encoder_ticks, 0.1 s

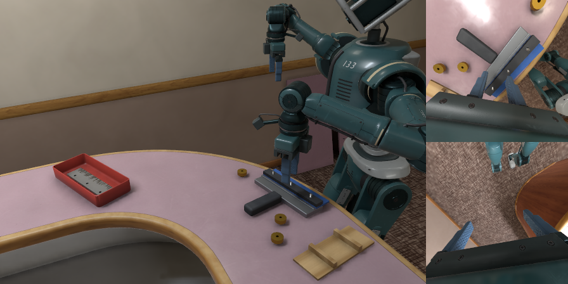R joints 127 52 -94 127 -56 97 -104, 304 -178 177, 0 0 -100, 0 100 0, 110. L joints 82 80 -67 115 -85 103 0, 374 378 82, 1 -1 -100, -57 -82 0, 40. Torso joints 476. Base. Camera 584 1175 590, -2 -89 -45, -100 5 -5
3498,2641,977,3488,1408,3147,861,110,2978,2957,1289,3351,1084,3225,2051,40,476,0,0,2048

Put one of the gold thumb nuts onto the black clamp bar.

3498,2641,977,3488,1407,3147,861,110,2969,2959,1295,3287,1063,3232,2277,40,475,0,0,2048
